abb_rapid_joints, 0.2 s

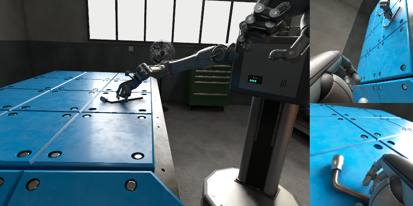R joints -2 71 115 29 -100 124, 479 -706 35, 35 -8 -93, -18 -98 2, 24, tips 20 27 128, 20 85 129, 8 52 88, -12 49 77, -26 47 69. L joints 76 27 64 78 -95 -68, 809 138 380, 46 -31 -84, 16 95 -26, 19, tips 20 -30 128, 20 -82 130, 7 -52 88, -12 -48 78, -26 -47 71. Torso joints 599. Camera 1207 260 398, -70 -65 -29, -69 73 4
T_ROB_R: MoveAbsJ [-2.3,71.3,115.1,28.9,-99.8,124.4], vmax, fine, tool0;
T_ROB_R: g_MoveTo 23.8;
T_ROB_R: Set_thumb [19.7,26.7,128.1];
T_ROB_R: Set_index [19.7,84.6,129.3];
T_ROB_R: Set_middle [7.8,52.1,88.2];
T_ROB_R: Set_ring [-12.1,48.8,76.6];
T_ROB_R: Set_little [-25.8,47.0,68.9];
T_ROB_L: MoveAbsJ [75.6,27.2,64.5,77.8,-95.1,-68.5], vmax, fine, tool0;
T_ROB_L: g_MoveTo 18.9;
T_ROB_L: Set_thumb [19.8,-30.1,128.0];
T_ROB_L: Set_index [19.9,-82.0,130.1];
T_ROB_L: Set_middle [7.3,-51.5,88.0];
T_ROB_L: Set_ring [-11.6,-48.1,78.4];
T_ROB_L: Set_little [-25.5,-46.9,70.6];
Set_torso [598.6];

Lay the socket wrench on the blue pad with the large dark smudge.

T_ROB_R: MoveAbsJ [-0.7,76.5,114.6,34.4,-99.7,125.3], vmax, fine, tool0;
T_ROB_R: g_MoveTo 24.5;
T_ROB_R: Set_thumb [19.9,26.1,128.1];
T_ROB_R: Set_index [20.0,85.2,129.4];
T_ROB_R: Set_middle [7.8,52.1,88.3];
T_ROB_R: Set_ring [-12.1,47.8,78.6];
T_ROB_R: Set_little [-25.0,47.1,70.1];
T_ROB_L: g_MoveTo 19.1;
T_ROB_L: Set_thumb [20.2,-29.2,128.1];
T_ROB_L: Set_index [19.7,-81.8,130.1];
T_ROB_L: Set_middle [7.3,-51.8,87.7];
T_ROB_L: Set_ring [-11.6,-48.1,78.6];
T_ROB_L: Set_little [-25.5,-47.2,70.8];
